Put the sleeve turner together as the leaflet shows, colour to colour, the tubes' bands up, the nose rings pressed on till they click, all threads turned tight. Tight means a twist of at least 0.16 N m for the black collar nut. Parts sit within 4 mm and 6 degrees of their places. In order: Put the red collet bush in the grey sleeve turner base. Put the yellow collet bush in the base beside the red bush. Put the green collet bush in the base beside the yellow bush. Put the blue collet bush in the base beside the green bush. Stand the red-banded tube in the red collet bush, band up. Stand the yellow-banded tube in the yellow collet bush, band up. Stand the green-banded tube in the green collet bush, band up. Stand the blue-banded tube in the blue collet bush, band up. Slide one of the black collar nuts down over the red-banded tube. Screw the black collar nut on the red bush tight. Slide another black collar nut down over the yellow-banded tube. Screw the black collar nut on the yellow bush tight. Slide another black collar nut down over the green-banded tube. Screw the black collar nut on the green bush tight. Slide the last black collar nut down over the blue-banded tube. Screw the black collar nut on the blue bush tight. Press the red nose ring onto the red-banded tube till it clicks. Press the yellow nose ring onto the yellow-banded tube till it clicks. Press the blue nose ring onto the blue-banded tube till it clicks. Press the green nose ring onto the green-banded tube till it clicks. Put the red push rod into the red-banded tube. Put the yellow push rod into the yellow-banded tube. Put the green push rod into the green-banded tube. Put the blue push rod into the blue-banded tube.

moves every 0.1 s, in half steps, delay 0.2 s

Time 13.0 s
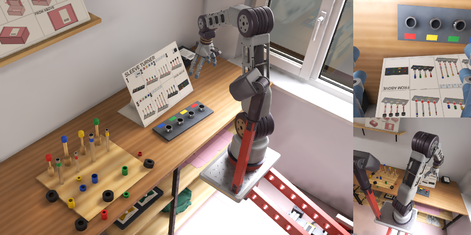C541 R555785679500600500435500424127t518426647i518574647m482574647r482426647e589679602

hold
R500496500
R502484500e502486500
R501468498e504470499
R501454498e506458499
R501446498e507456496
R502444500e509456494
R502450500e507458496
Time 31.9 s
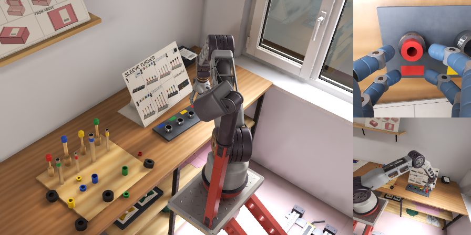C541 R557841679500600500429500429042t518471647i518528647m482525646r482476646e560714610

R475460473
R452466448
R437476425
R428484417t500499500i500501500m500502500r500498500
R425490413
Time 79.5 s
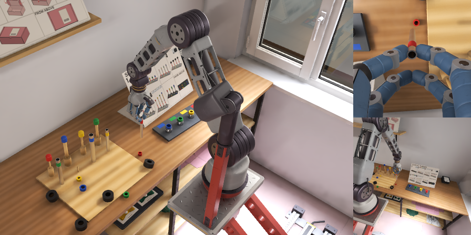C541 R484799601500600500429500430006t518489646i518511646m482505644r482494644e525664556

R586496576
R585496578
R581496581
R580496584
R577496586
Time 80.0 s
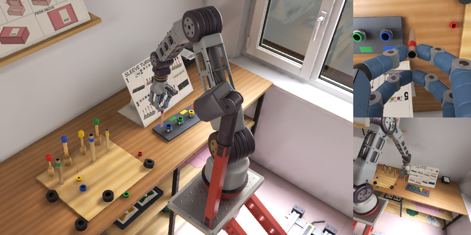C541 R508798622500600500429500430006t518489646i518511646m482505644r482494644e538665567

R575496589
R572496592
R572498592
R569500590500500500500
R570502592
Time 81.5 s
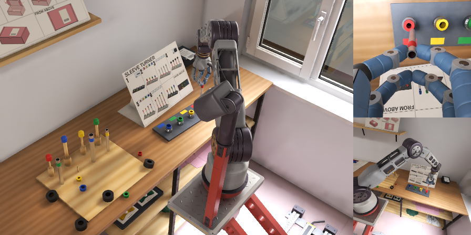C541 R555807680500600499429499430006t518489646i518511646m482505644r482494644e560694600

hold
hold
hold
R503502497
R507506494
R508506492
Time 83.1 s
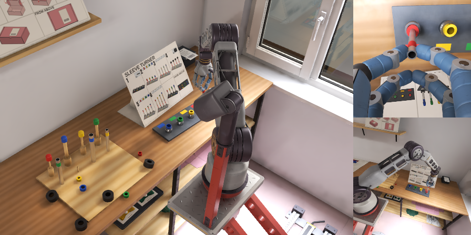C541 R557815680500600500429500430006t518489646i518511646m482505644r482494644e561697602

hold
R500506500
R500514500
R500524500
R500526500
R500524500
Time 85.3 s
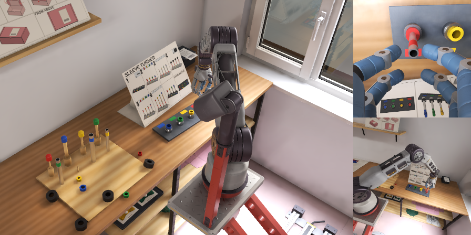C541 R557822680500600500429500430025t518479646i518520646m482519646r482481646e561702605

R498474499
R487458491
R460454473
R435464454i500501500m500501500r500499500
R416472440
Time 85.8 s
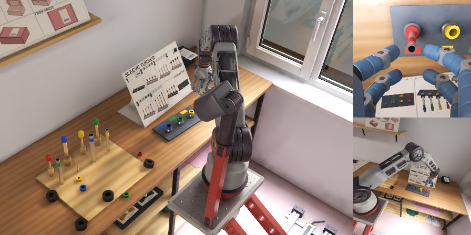C541 R556817679500600500429500430029t518478647i518522646m482522646r482478646e559696601

R408478436
R403480433
R405480432
R405482432
R405482432
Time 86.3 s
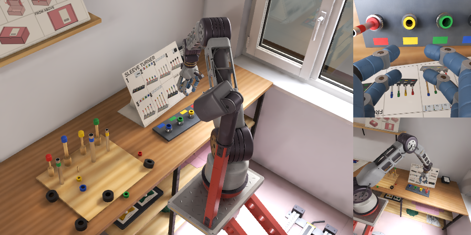C541 R536810665500600500429500430030t518478647i518523646m482523646r482477646e550687594

R403484433
R403482433
R403482433
R405482432
R406482434
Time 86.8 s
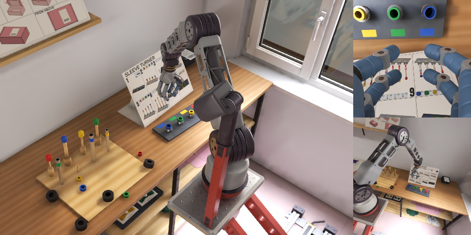C541 R512806648500600500429500430030t518478647i518523646m482523646r482477646e537679583

R405482432
R405482432
R405484432
R405484432
R403486433
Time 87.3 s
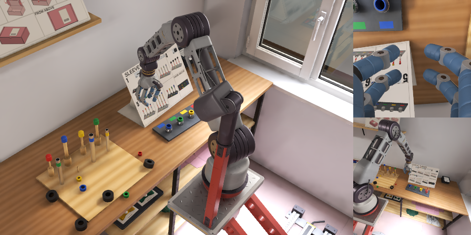C541 R488801631500600500429500430030t518478647i518523646m482523646r482477646e525674572

R403488433
R403492433
R403498433
R408508436500498500500
R416520442
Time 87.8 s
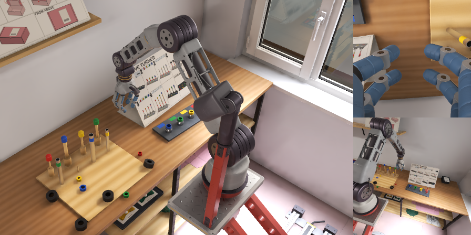C541 R464798614500600500429500430030t518478647i518523646m482523646r482477646e514674562

R431530451
R453536466
R472536480
R487530491
R495522495
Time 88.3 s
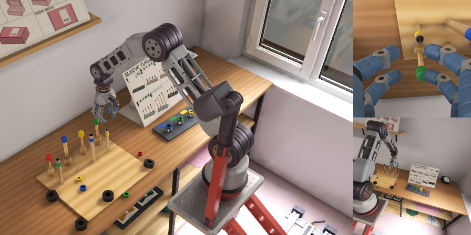C541 R444803601501600500429501429030t518478647i518523646m482523646r482477646e502680557

R498510499
hold
hold
hold
R500516500
R502534500500502502500
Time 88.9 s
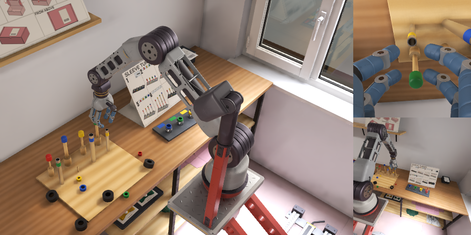C541 R442808599500600500429500429030t518478647i518523646m482523646r482477646e500682557

R502546500
R502546500t500502500i500499500m500499500r500501500
R498536500t500501500
R500524500t500504499i500493499m500494499r500506499
R500510500t500501500i500499500m500499500r500501500
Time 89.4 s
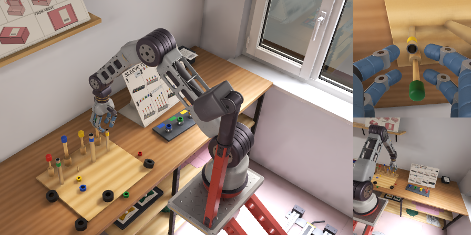C541 R443816599500600500429500430030t518478646i518523646m482523646r482477646e497686559

R500504500i500499500m500499500
Rt500506499i500492498m500492498r500508498
Rt500501500i500500501m500500501r500500501
Rt500503501i500497501m500498501r500503501
Rt500503501i500497501m500498501r500502501
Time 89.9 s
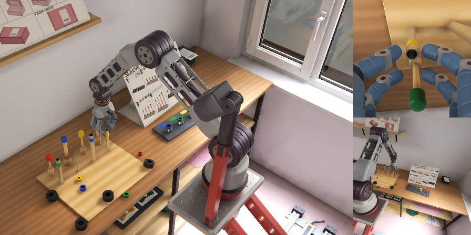C541 R443819599499600500429500430018t518483646i518517645m482517645r482483645e496688560

Rt500504500i500495500m500495500r500505500
Rt500504500i500495500m500495500r500505500
Rt500505498i500493497m500494498r500507498
Rt500510495i500485493m500487494r500513494
Rt500514493i500480490m500483491r500517491
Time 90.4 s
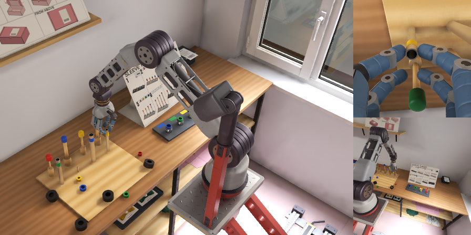C541 R443819599499600500429500430013t518486647i518514647m482514647r482486647e496688560

hold
R500492500i500481491
R500482500
R500464500
R500454500
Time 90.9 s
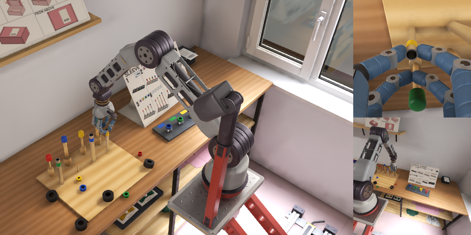C541 R443819599500600500429500430010t518487646i518512646m482506643r482494643e496688560

R500448500
R500452500
R500464500
R500478500
hold
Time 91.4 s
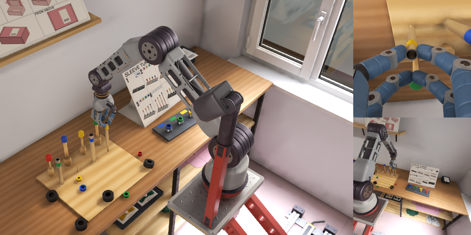C541 R443808599499600500429500430010t518487646i518512646m482506643r482494643e500682557

hold
R500500500
hold
hold
R515494511
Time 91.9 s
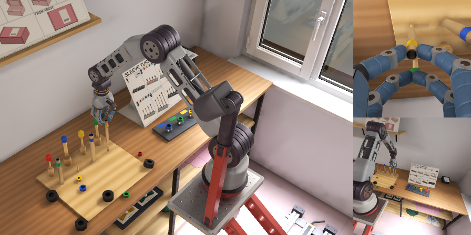C541 R443805599499600500429500430010t518487646i518512646m482506643r482494643e501680556

R532488521
R556484536
R570488545
R584490556
R588488559500500498500
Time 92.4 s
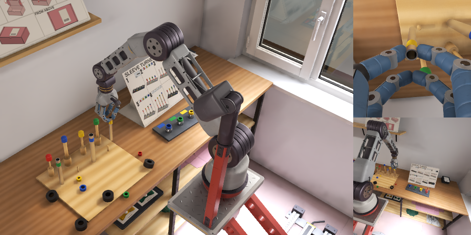C541 R448803603499600500429500430010t518487646i518512646m482506643r482494643e505678558

R593488560
R593488560
R593488562
R593488560
R593488560
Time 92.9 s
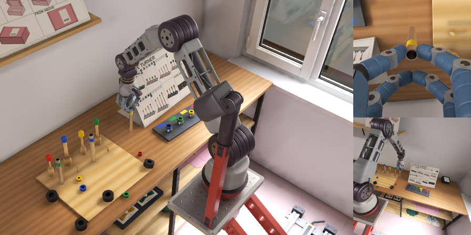C541 R473800619500600500429500430009t518487646i518512646m482506643r482494643e520673566

R591488560
R593488562
R593488560
R593490560
R591492560
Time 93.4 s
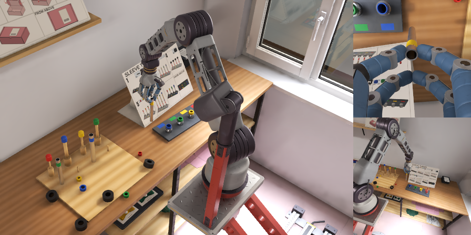C541 R494797633500600500429500430009t518487646i518512646m482506643r482494643e530671571

R593496562500500498500
R593498560
R593504560
R590510558
R581522554
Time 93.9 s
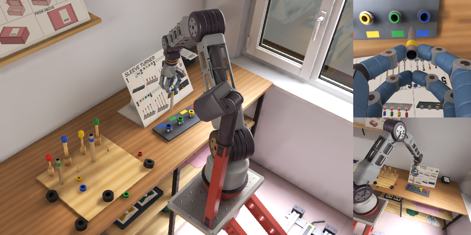C541 R520795649500600499429500430009t518487646i518512646m482506643r482494643e544674580

R569530547
R551538533
R532540521
R514534509
R505522505
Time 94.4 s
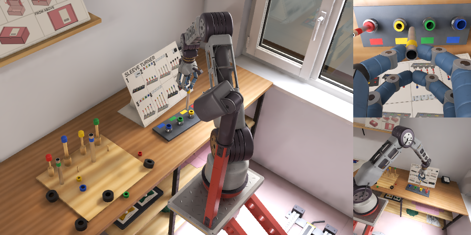C541 R537801660500600499429500430009t518487646i518512646m482506643r482494643e551679588

R502512501
hold
hold
hold
R505500505
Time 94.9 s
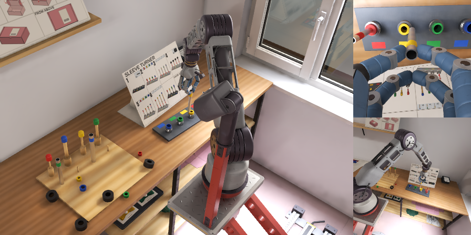C541 R539807662500600500429500430009t518487646i518512646m482506643r482494643e551682591

R511502510
R514504515
R513506513
R511506512
R508506508
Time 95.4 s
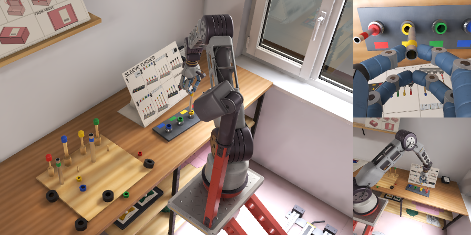C541 R541807663500600500429500430009t518487646i518512646m482506643r482494643e552683592

R503506505
R502508501
R500510500
R500512500
R500512500
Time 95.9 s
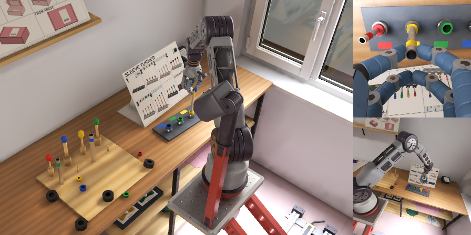C541 R543809665500600500429500430009t518487646i518512646m482506643r482494643e553685593

R500512500
hold
hold
hold
R500506500
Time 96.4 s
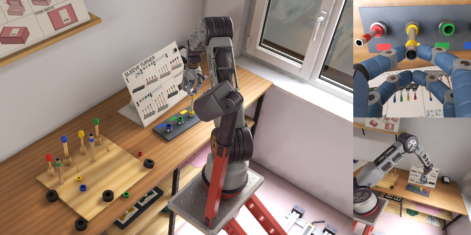C541 R543811665501600500429500430009t518487646i518512646m482506643r482494643e553687594

R500514500
R500524500
R500526500
R500524500
R500520500t500510496i500485494m500492496r500508496
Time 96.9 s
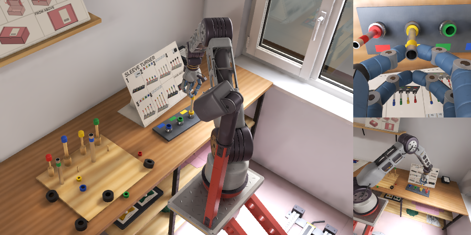C541 R543815665500600500429500430009t518487646i518512646m482506643r482494643e553688595

R500514500t500503499i500495498m500497499r500503499
R500508500t500499500i500501500m500501500r500499500
hold
R500502500t500499500m500501500r500499500
Ri500501500
